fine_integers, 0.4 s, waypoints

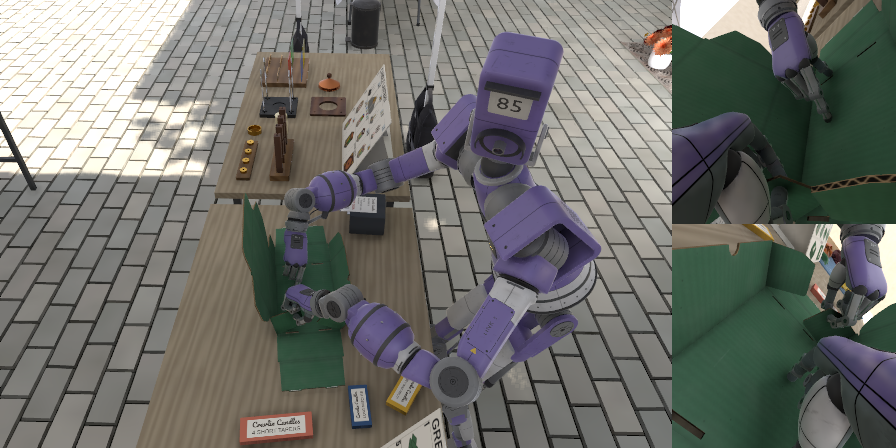R 537 -135 12, 23 3 -97, 4 100 4, 72, tips 11 -14 121, 16 103 124, 6 44 74, -10 40 66. L 553 39 53, 40 -2 -92, -46 86 -22, 0, tips 13 -38 106, 19 -52 106, 7 -45 63, -10 -43 56. Base. Camera 574 856 1108, -12 -73 -67, -99 14 1
53696,-13524,1182,606,29134,498,7191,1090,-1361,12084,1561,10300,12423,625,4360,7386,-1010,4020,6574,55308,3901,5260,-7196,26509,-1820,0,1335,-3783,10607,1943,-5238,10628,651,-4528,6262,-1006,-4291,5587,0,0,0

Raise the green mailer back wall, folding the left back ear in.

53590,-13809,-821,776,29331,-17,5692,1904,-848,12278,1620,9137,12703,623,4361,7396,-1012,4019,6583,55920,2238,4370,-9950,25742,-2289,0,2331,-5591,9423,2214,-3787,9684,652,-4532,6257,-1002,-4210,5653,-10,-2,1
